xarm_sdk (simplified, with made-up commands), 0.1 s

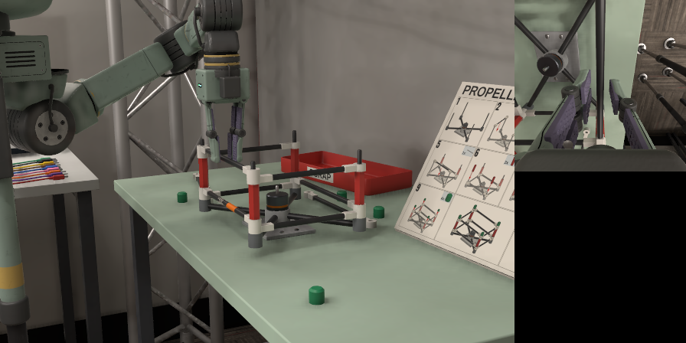R 450 -327 158, 0 0 -100, -97 23 0, 24. Base. Camera -239 -1395 389, 57 80 -21, 81 -58 -3
arm.set_servo_cartesian([449.7, -327.1, 158.5, 179.9, 0.0, -103.0])
arm.set_gripper_position(168)
base.move(0.0, 0.0, 0.0)

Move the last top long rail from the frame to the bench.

arm.set_servo_cartesian([449.7, -327.1, 154.5, 179.9, 0.0, -103.0])
arm.set_gripper_position(0)
